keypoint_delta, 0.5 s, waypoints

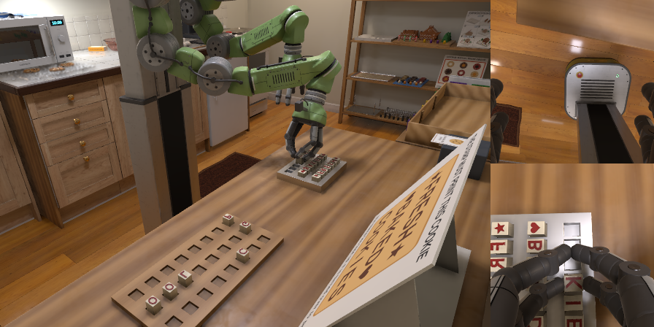R 145 431 891, -29 88 -37, -80 0 60, 0, tips 18 -7 146, 18 6 146, -18 17 147, -18 -15 146. L 158 359 1226, 0 100 0, -46 0 -89, 126, tips 18 74 147, 18 -74 147, -18 -74 147, -18 74 147. Base. Camera 486, -1 46 89, 100 2 0

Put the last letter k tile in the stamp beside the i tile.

R500507501500499499500499499t500502499i500497499m500495499r500505498 L500500500 B500500500
